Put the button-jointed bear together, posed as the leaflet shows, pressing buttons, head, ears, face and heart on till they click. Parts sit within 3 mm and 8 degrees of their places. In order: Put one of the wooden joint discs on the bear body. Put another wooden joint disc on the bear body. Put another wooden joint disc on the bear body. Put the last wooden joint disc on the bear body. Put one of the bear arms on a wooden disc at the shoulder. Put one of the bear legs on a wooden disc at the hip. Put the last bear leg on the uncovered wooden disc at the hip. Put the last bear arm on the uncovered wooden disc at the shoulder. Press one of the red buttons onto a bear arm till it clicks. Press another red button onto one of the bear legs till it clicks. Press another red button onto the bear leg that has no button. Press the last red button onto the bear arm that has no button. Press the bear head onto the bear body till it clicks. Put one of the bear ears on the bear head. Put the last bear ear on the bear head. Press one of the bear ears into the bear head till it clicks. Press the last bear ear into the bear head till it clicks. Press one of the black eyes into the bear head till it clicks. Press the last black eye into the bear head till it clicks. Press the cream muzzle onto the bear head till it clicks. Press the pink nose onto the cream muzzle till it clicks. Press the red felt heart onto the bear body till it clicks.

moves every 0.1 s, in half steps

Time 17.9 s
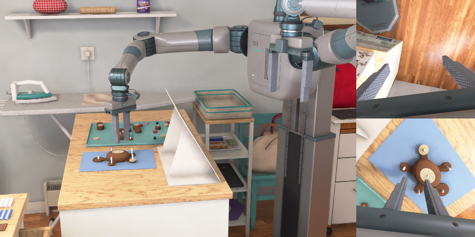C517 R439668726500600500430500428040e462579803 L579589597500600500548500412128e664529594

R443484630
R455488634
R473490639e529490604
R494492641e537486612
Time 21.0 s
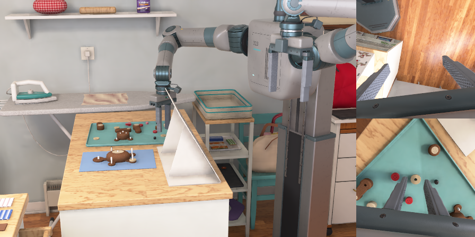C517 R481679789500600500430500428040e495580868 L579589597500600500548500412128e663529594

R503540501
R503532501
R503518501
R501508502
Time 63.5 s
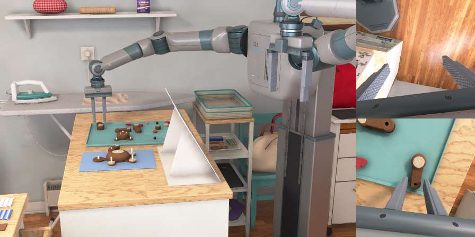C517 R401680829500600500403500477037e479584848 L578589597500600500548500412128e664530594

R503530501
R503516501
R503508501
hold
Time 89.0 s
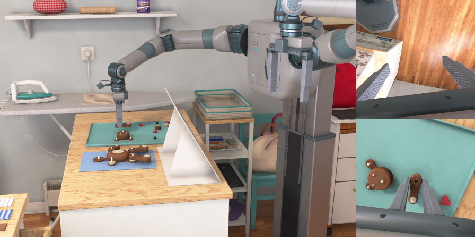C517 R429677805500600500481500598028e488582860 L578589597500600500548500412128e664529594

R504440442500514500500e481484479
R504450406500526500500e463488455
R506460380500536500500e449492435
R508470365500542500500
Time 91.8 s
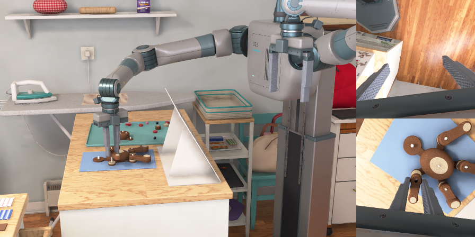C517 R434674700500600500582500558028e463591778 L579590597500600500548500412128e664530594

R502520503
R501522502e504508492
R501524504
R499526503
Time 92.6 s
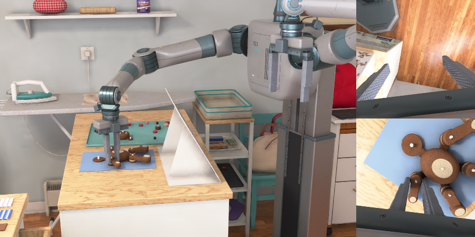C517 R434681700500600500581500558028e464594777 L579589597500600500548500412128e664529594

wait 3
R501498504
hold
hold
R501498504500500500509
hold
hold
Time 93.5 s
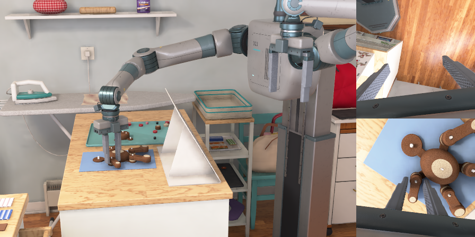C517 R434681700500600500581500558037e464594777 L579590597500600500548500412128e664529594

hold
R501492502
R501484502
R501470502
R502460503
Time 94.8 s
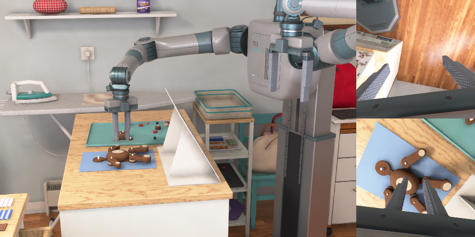C517 R441667728499600499586501551037e463586807 L579589597500600500548500412128e664530594

R544492637501512497500
R546494636502512499500
R546494636502512499500
R547496635502512499500
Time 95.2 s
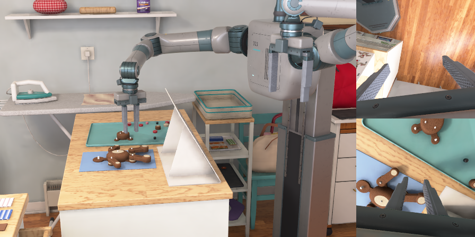C517 R448666751499600500590501544037e469583830 L579589597500600500548500412128e664529594

R547496635501512497500
R550498635501512497500
R551498632501512497500
R551500632502512499500
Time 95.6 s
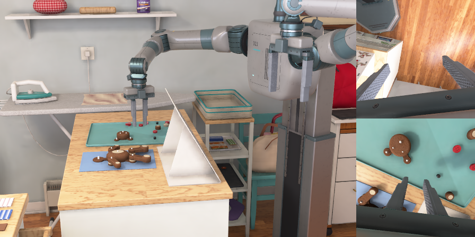C517 R456666773500600499593501538037e481582851 L579589597500600500548500412128e664529594

R552502631502512499500
R553504633502512499500
R554504630500512500500
R554504630500512500500
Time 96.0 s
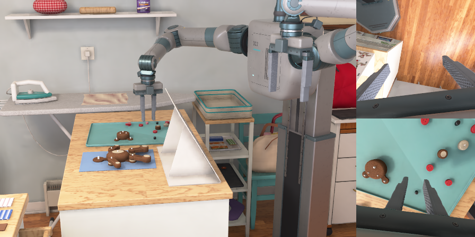C517 R465667796499600500595501531037e496579869 L579589597500600500548500412128e664529594

R556506629500512500500
R556506629501512497500
R557510628501512497500
R559512627502512499500e617470563 Le497498499
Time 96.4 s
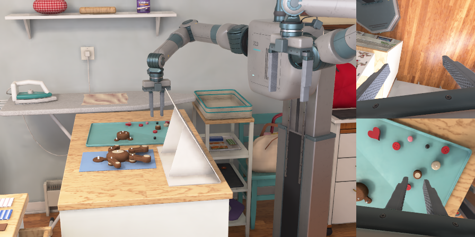C517 R474668817500600500597500524037e516574883 L579589597500600500548500412128e663529594

R559516624500512500500e615472553
R558520618500512500500e609472544
R550526599500512500500e590478533
R538528574
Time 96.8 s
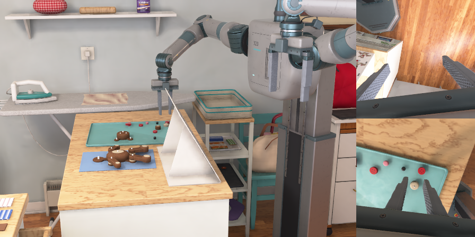C517 R483672836500600500598500518037e535569892 L579589597500600500548500412128e663529594

R523524545500506500500
hold
hold
hold
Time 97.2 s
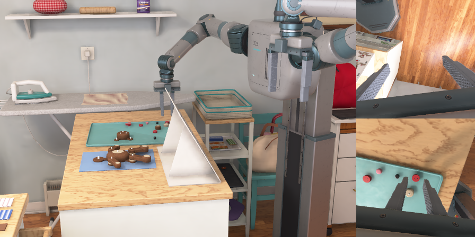C517 R485675840500600499599500516037e539568893 L578589597500600500548500412128e663529594

hold
hold
hold
hold
R502500499
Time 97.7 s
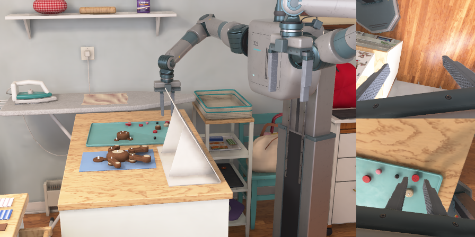C517 R485675840500600500599500516037e539568893 L578589597500600500548500412128e663529594

hold
hold
hold
R503510501500500500496
R501524502500502500500
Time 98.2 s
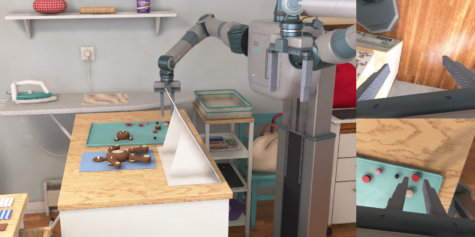C517 R485676840500600500599500516033e538568893 L579589597500600500548500412128e663529594

R501538502
R501544502
R500540500
R503532501
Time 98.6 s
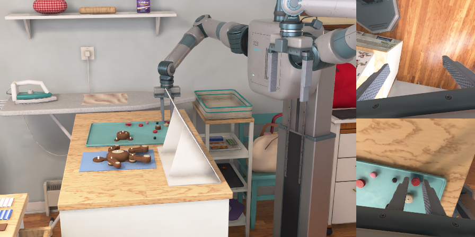C517 R485683840500600500599500515033e535569892 L578589597500600500548500412128e663529594

hold
hold
hold
hold
R500500500500500500467
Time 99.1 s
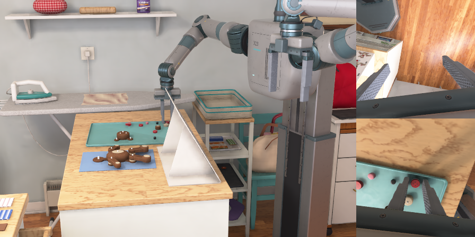C517 R485685840500600500599500515033e533569891 L579589597500600500548500412128e663529594

hold
hold
hold
R503488501
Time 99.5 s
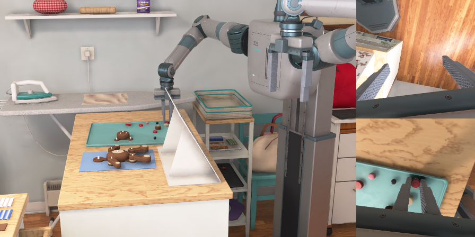C517 R485685840500600500599500515021e533569891 L579589597500600500548500412128e663529594

R503466501
R497450488501498502500
R484442465501494502500
R468448435500488500500
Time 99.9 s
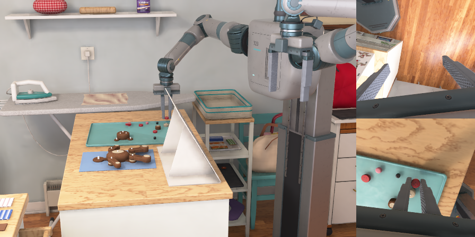C517 R483677837499600500599501517021e535568892 L579589597500600500548500412128e663529594

R455456408500482500500
R445466390500478500500
R441472380500476500500
R440476379500476500500
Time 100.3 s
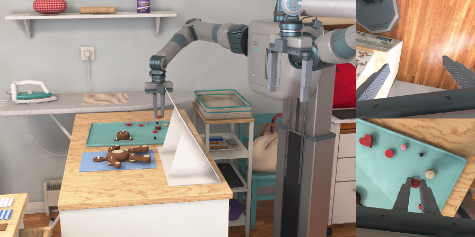C517 R474671819500600500596500529021e520572886 L578589597500600500548500412128e663529594

R440480379500474500500
R440482379500474500500
R440484379498476501500e390522415
R442486378498476501500
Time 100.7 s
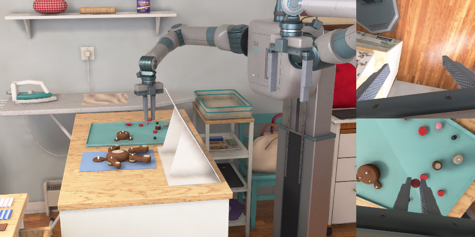C517 R464669798500600500590500543021e501578873 L578589597500600500548500412128e663529594

R440488379499476503500
R440490379499474503500
R439492377498474501500
R439494377500474500500
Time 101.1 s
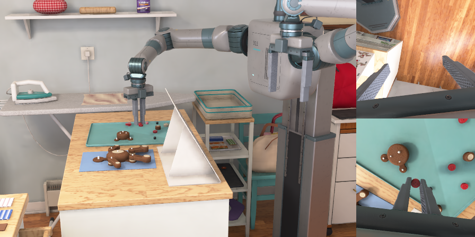C517 R453668777500600500583500556021e485580857 L578589597500600500548500412128e663529594

R440496379500476500500e422510384
R439496377499476503500e427506378
R440498379499476503500
R440500379499474503500
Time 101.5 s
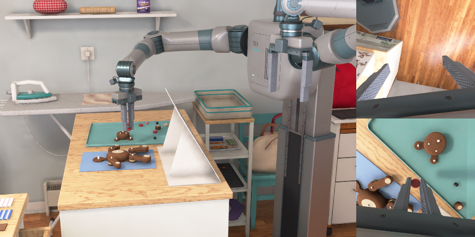C517 R442667756500600500574499567021e473582837 L578589597500600500548500412128e664529594

R440504379498474501500
R441510383498474501500
R443516387499476503500
R452522404499478503500
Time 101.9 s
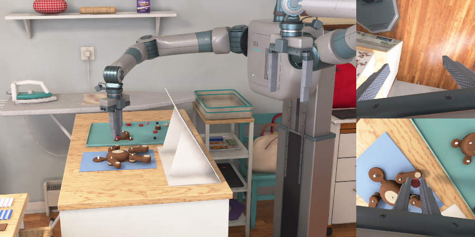C517 R432670736501600500563499577021e465585816 L578589597500600500548500412128e664529594

R466526431499484503500
R480522460498490501500
R492514484
R498504497498498501500
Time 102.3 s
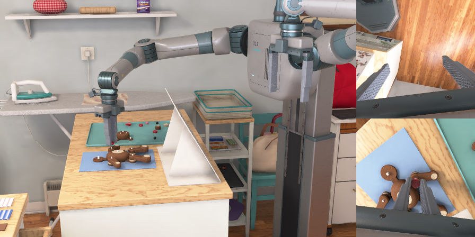C517 R429673729500600500558500581021e463587805 L579590597500600500548500412128e664530594

hold
hold
hold
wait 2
R501498504
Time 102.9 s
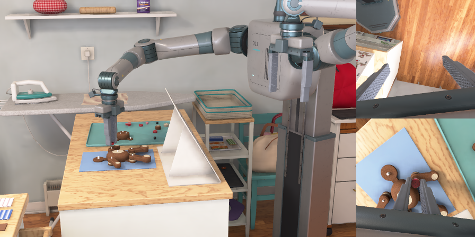C517 R429673729500600500558500581021e463587805 L579589597500600500548500412128e664530594

hold
hold
hold
R499508503
R499518503
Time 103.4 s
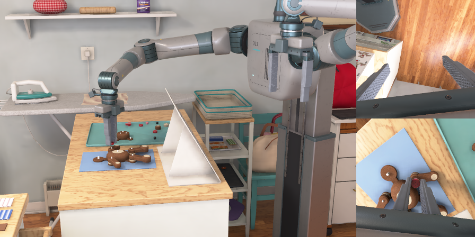C517 R429673729500600500558500581021e463587805 L579589597500600500548500412128e664530594

R501522502
R501520502
R501518502
R502518503
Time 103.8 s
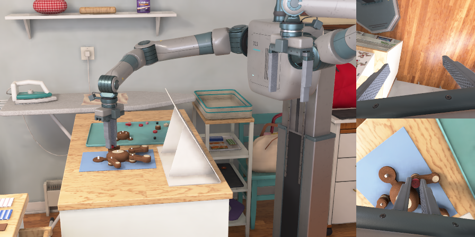C517 R428677729500600500558500581021e464589805 L579589597500600500548500412128e664530594

R502518503
R502520503
hold
hold
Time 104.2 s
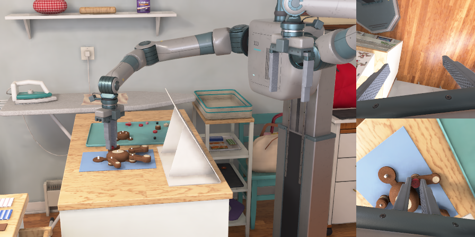C517 R429678729500600500558500581021e464590804 L579589597500600500548500412128e664529594

R501508504
R501498504
R501494504
R502490503e498490497
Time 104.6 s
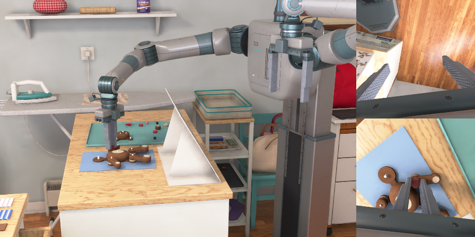C517 R429678729500600500558500581021e464590804 L578590597500600500548500412128e663529594

hold
R502490503
hold
R501496502
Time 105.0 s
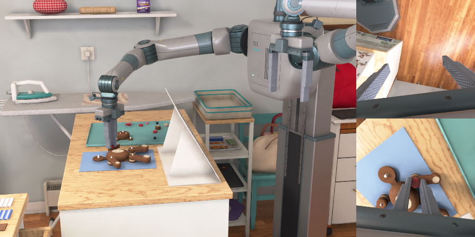C517 R429677729500600500558500581021e464588805 L579589597500600500548500412128e664529594

hold
hold
R501502502
R501504502
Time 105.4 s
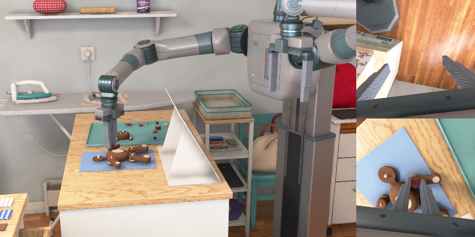C517 R428677729500600500558500581021e464589805 L579589597500600500548500412128e664529594

hold
hold
hold
hold
hold
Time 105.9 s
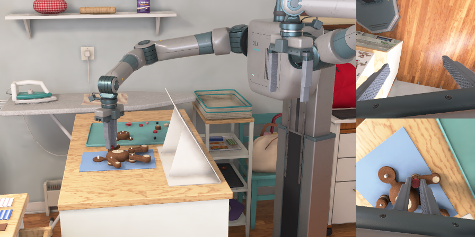C517 R428677729500600500558500581021e464589805 L579589597500600500548500412128e664529594

R503500501500500500512
hold
hold
hold
R501496504
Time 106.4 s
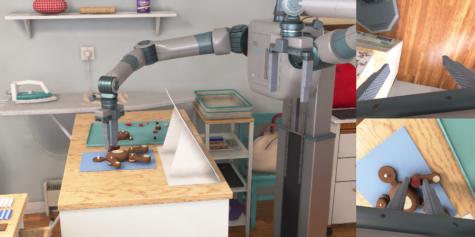C517 R429678729500600500558500581033e464589804 L579589597500600500548500412128e664529594

R501486504
R502472506
R510460518500494500500
R522456536500488500500
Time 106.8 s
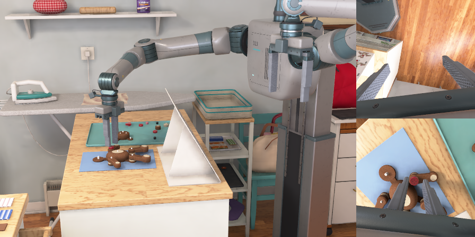C517 R429673731500600500557500582033e464587806 L579590597500600500548500412128e664529594

R538458564500478500500
R551464591500470500500
R564472609500466500500
R568480618500464500500
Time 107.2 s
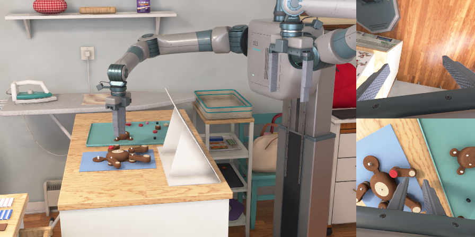C517 R438668745499600500542500591033e467583821 L579589597500600500548500412128e664529594

R570486619499464498500
R570490619501464497500e549482612
R570496619501464497500
R570498619502464499500
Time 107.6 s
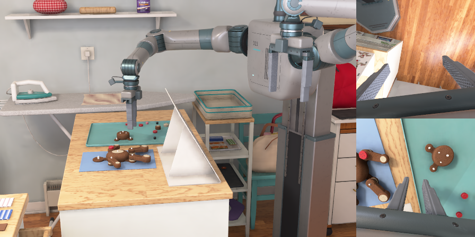C517 R449666765499600500522500597033e475581842 L579589597500600500548500412128e664529594

R570504619502464499500
R570506619502464499500
R570510619501464497500
R569514617501464497500
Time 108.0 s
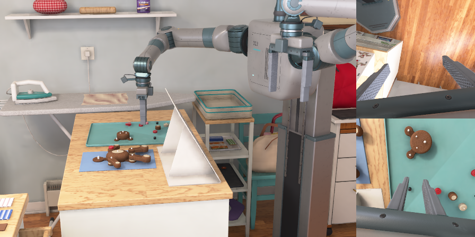C517 R461667785500600500501500600033e488579860 L579589597500600500548500412128e664529594

R568522611501464497500
R561530601500464500500
R547534577500470500500
R531532549500478500500
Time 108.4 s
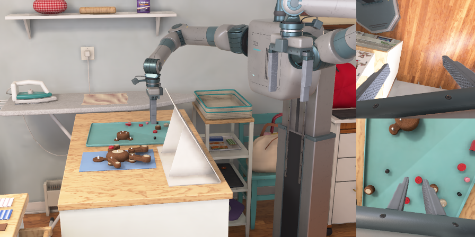C517 R470673801500600500481500598033e502578874 L579589597500600500548500412128e663529594

R517522525
hold
hold
hold
hold
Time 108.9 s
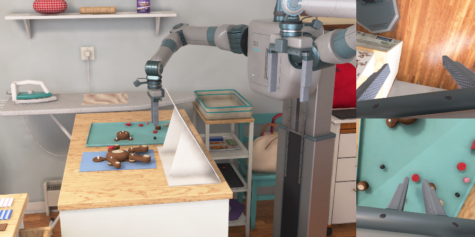C517 R471675803500600500478500598033e504578876 L578589597500600500548500412128e663529594

hold
hold
hold
R502500499
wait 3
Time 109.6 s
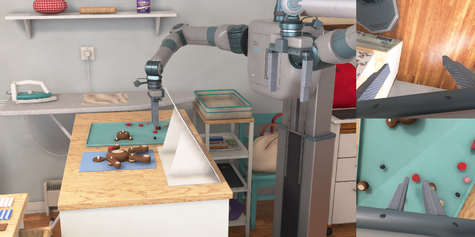C517 R471675803500600500478500598033e504578875 L578589597500600500548500412128e663529594

R501510502500498500500
R500524500500496500500
R500538500
R500542500
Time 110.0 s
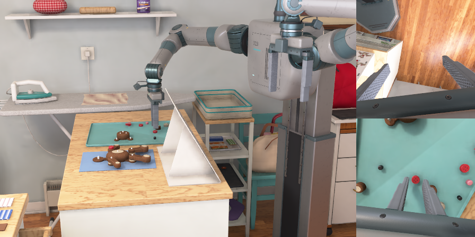C517 R471679803500600500477500597033e503579875 L579589597500600500548500412128e663529594

R503540501
R503532501
hold
R501508502
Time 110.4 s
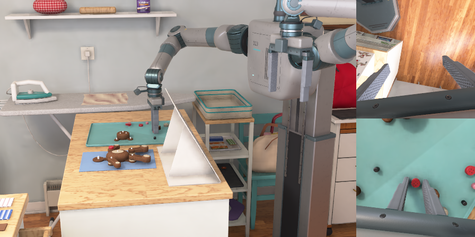C517 R471685803500600500477500597033e501580873 L578589597500600500548500412128e663529594

hold
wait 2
R503498501500500500467
hold
hold
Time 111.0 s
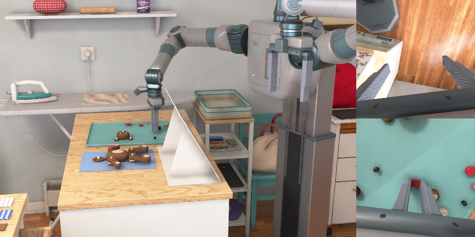C517 R471685803500600500477500597021e501580873 L578589597500600500548500412128e663529594

hold
R501488502
R501468502
R495450489
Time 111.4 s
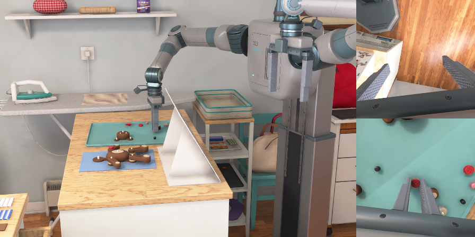C517 R471682803500600500477500597021e502580874 L578589597500600500548500412128e663529594

R485440467
R471444435e452496460
R459450407e426502434
R452460385e410504413
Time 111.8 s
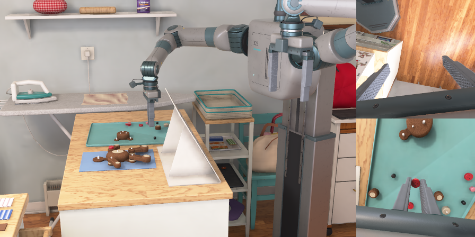C517 R466673792500600500477500597021e496579869 L579589597500600500548500412128e663529594

R452468375e408506403
R456474370
R459478368
R463484366
